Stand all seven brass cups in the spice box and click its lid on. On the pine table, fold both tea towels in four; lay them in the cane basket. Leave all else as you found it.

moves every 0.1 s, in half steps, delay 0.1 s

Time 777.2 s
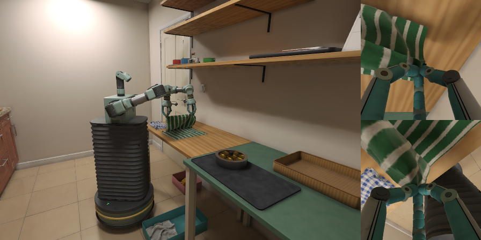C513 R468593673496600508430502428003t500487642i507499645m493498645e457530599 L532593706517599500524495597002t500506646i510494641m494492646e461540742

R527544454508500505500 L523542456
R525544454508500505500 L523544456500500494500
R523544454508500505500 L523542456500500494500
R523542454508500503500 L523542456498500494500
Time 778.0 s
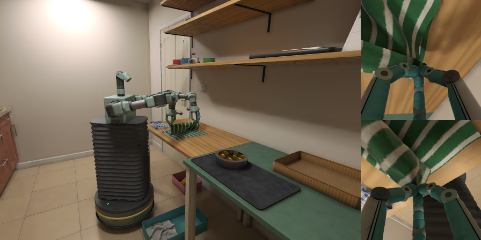C513 R478609658490598518430506429003t500487642i507499645m493498645e460544581 L541609692522598498524496597002t500506646i510494641m494492646e467551730

R523542454508500505500 L521542456498500494500
R523542454510500505500i471488478 L521540456498500494500
R523538458510500505500 L521536460498500494500
R521532460510500505500 L519532462
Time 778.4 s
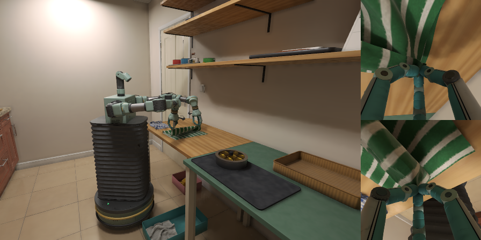C513 R482616651486596523430507429003t500487642i507499645m493498645e460552574 L545617684525597497524497597002t500506646i510494641m494492646e470557723

R518526467510500505500 L516526469500500496500
R512520473508500505500 L512520473500500496500
R508514479506500504500 L509514481
R505510486504500502500 L505508486498500496500
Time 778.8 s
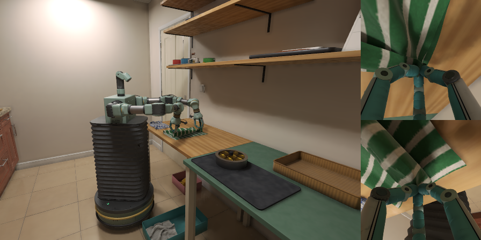C513 R485621646483594528430509430003t500487642i507499645m493498645e459557569 L548621679526596497524497597002t500506646i510494641m494492646e471560717

R503506492 L501504492
hold
L496498500500500500500
L496498500
hold
